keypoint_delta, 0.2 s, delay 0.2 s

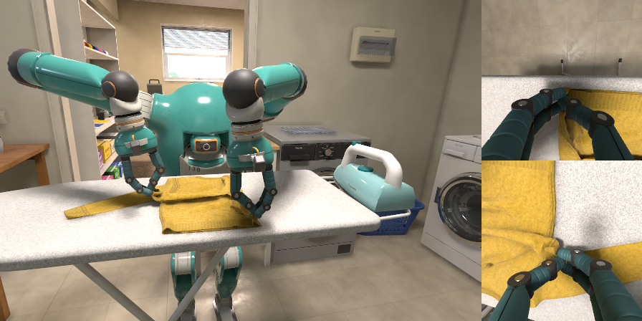R -216 246 601, 17 99 3, -90 17 -41, 0, tips 0 -3 144, 12 3 146, -12 5 147. L 35 243 500, 13 99 2, -98 13 -14, 0, tips 0 3 145, 12 -3 147, -12 -4 147. Camera 1165, 1 28 96, 100 -2 0

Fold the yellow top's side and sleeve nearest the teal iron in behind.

R498500502498500500498500500t500523485i500480488m500477487 L476508496524498503523494502t500473482i500520488m500522488
